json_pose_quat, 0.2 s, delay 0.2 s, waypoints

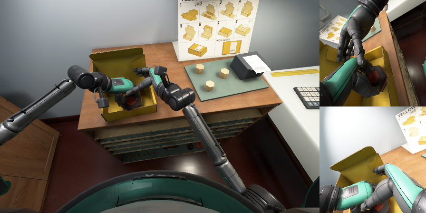R 458 100 967, 15 90 -42, 99 -17 0, 96, tips 15 -12 123, 22 102 126, 4 105 125, -13 107 121, -28 105 102. L 426 129 877, 2 -1 -100, -54 84 -2, 51, tips 15 -14 124, 21 -81 126, 4 -81 126, -12 -81 122, -27 -83 109. Base. Head 0 54. Camera 94 0 1358, 54 0 -84, 0 -100 0
{"right": {"position": [0.458, 0.100, 0.967], "rotation": [0.349, -0.643, -0.544, -0.411], "gripper": 0.096, "thumb": [0.015, -0.012, 0.123], "index": [0.022, 0.102, 0.126], "middle": [0.004, 0.105, 0.125], "ring": [-0.013, 0.107, 0.121], "little": [-0.028, 0.105, 0.102]}, "left": {"position": [0.426, 0.129, 0.877], "rotation": [0.008, -0.284, 0.959, -0.007], "gripper": 0.051, "thumb": [0.015, -0.014, 0.124], "index": [0.021, -0.081, 0.126], "middle": [0.004, -0.081, 0.126], "ring": [-0.012, -0.081, 0.122], "little": [-0.027, -0.083, 0.109]}, "base": [0.000, 0.000, 0.000], "head": [0.000, 0.949]}

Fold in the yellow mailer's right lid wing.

{"right": {"position": [0.428, 0.060, 0.967], "rotation": [0.379, -0.599, -0.592, -0.384], "thumb": [0.015, -0.013, 0.122], "index": [0.021, 0.106, 0.124], "middle": [0.004, 0.107, 0.125]}, "left": {"position": [0.423, 0.131, 0.865], "rotation": [0.001, -0.285, 0.958, -0.003], "gripper": 0.053, "thumb": [0.018, -0.013, 0.125], "index": [0.021, -0.084, 0.125], "middle": [0.004, -0.079, 0.126], "ring": [-0.012, -0.082, 0.121]}, "head": [0.000, 0.946]}
